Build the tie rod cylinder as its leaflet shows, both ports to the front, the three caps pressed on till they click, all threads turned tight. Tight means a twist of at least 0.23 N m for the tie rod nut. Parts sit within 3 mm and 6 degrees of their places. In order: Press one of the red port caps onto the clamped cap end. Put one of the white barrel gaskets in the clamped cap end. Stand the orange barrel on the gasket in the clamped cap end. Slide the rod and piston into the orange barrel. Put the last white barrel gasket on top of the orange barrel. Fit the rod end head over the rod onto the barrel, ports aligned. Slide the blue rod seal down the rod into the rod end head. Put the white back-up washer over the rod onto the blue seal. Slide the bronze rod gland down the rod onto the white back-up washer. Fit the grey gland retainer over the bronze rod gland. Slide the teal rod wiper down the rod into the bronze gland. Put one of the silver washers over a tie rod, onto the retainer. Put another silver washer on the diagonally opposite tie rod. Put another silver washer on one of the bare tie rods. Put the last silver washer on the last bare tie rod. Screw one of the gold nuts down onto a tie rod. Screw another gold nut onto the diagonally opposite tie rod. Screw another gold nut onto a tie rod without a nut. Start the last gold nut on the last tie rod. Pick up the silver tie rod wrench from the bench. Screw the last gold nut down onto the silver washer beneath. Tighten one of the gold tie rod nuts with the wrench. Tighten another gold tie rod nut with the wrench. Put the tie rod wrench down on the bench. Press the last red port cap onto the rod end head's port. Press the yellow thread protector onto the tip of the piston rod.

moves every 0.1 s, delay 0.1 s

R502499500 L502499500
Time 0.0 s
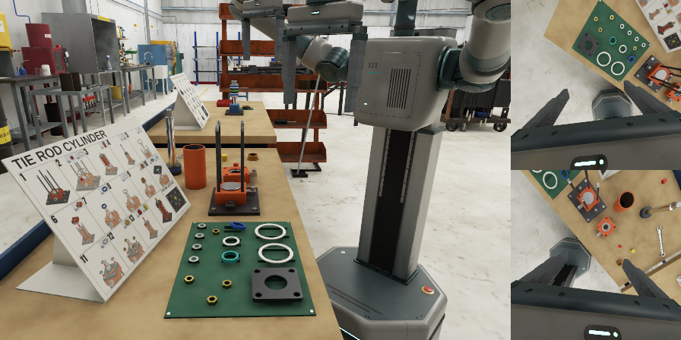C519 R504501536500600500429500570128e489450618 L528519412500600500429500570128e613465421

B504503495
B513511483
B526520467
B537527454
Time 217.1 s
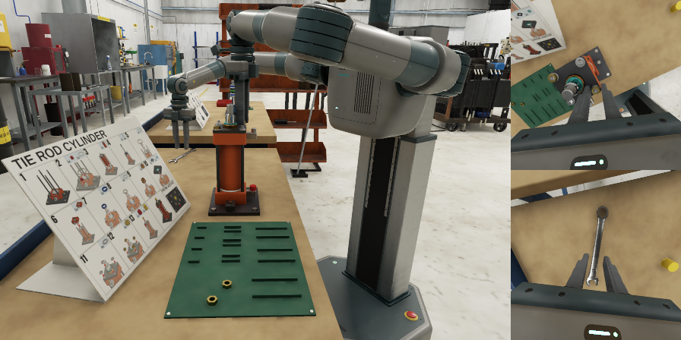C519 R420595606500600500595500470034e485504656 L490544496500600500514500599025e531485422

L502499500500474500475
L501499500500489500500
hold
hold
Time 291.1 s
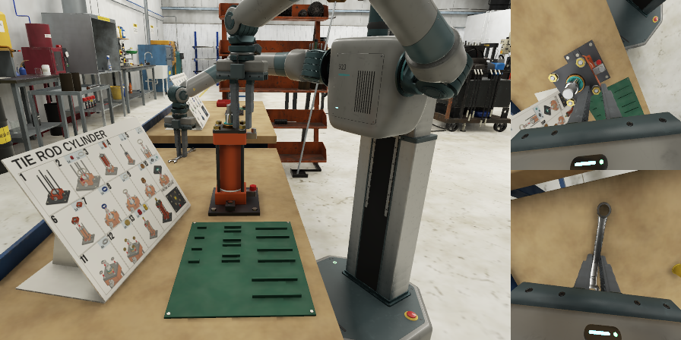C519 R419604606500600500595500470017e483505654 L490544479500600500599500486025e548449422

L501499499500510500500
L501499500500544500500
L501499500500566500500
L500499500500577500500e492528485
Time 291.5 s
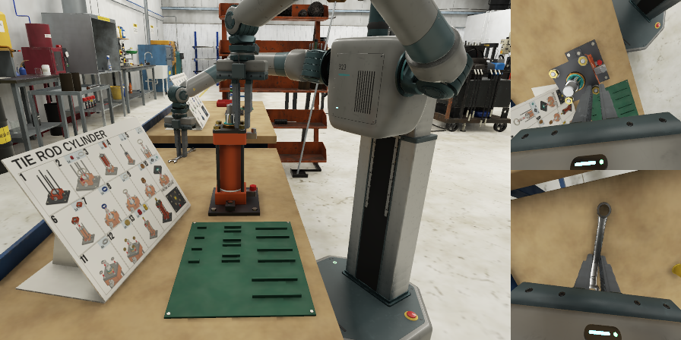C519 R419604606500600500595500470017e483505654 L491544479500600499592500460016e547452420

L500499500500580500500
L500499500500582500500
L500499500500582500500
L500499500500582500500
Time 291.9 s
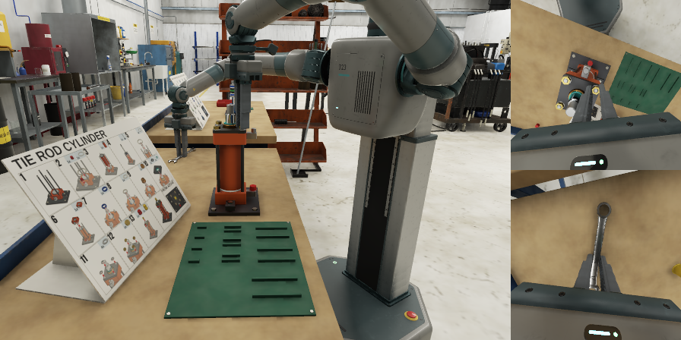C519 R419604606500600500595500470017e483505654 L491544479500600499529499404016e545460416

L500499500501582500500e493527490
L500499500500582500500
L500499500500582500500
L500500500500582500500
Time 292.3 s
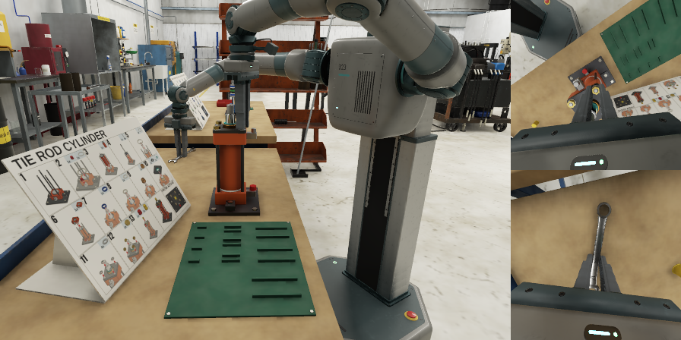C519 R419604606500600500595500470017e483505654 L491544478500600499444499417016e543468412

L500499501500582500500e493523496
L500499501500582500500
L500499501500582500500
L500500501500580499500
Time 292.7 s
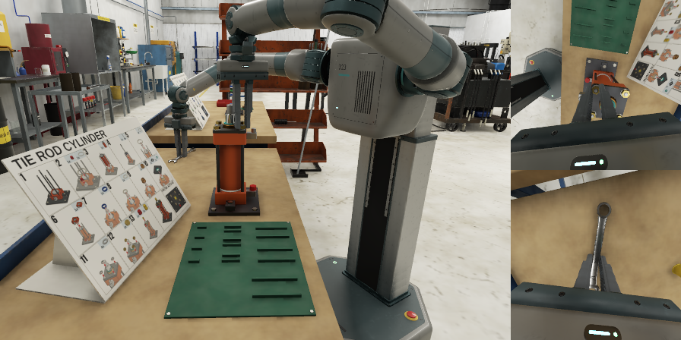C519 R419604606500600500595500470017e483505654 L490544478500600500400499490016e542475411

L501500501500579499500e494519499
L501500501500579500500
L501500501500579500500
L501500501500579500500
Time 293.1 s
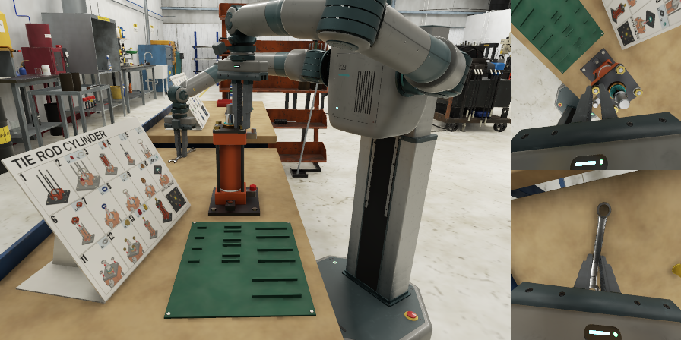C519 R419604606500600500595500470017e483505654 L490544478500600500427500568016e541480410

L501500501500578500500
L501500501500578499500e495515501
L501500501500578499500
L501500501500579500500
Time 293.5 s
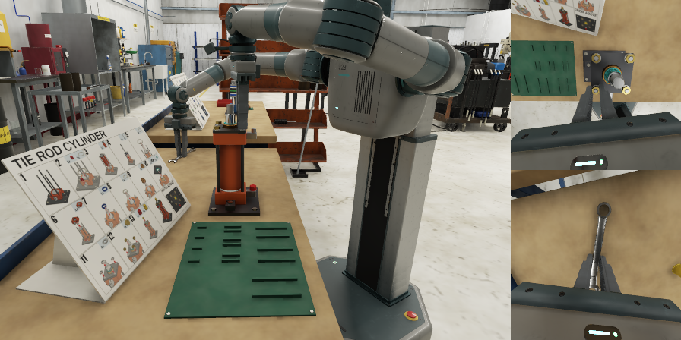C519 R419604606500600500595500470017e483505654 L490544478500600500502500600016e539485410

L501500501500566500500
L501499500500544500500
hold
hold
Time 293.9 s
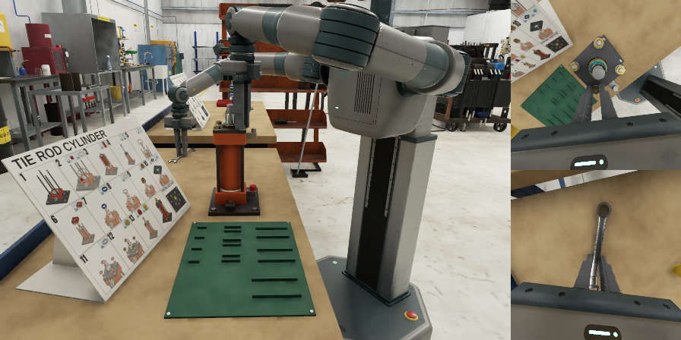C519 R419604606500600500595500470017e483505654 L490544479500600500556500583016e539488410

hold
hold
hold
L501499500500476500510
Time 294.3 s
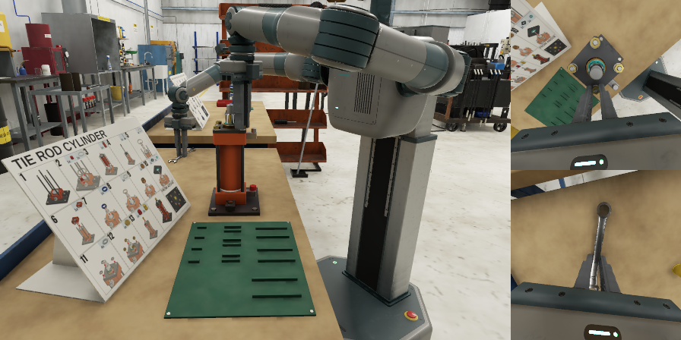C519 R419604606500600500595500470017e483505654 L490544479500600500558500581016e539489410

L501499500500452500509
L501499500500432500500e502488501
L502500500500424500500
L502500500500421500500
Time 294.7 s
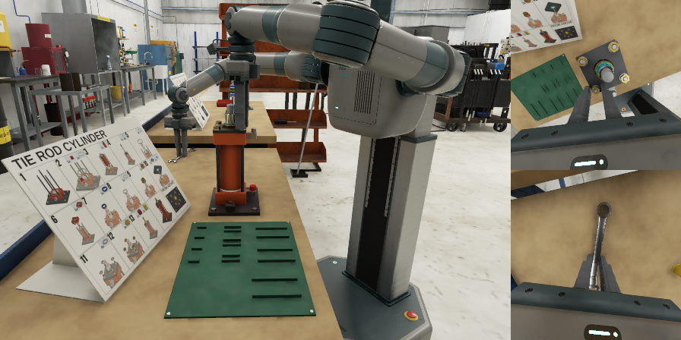C519 R419604606500600500595500470017e483505654 L490544479500600500503500600025e539486410

L501499500500419501500e503484502
L501499500501419501500
L501499500501419501500
L502499500501419500500e504483502
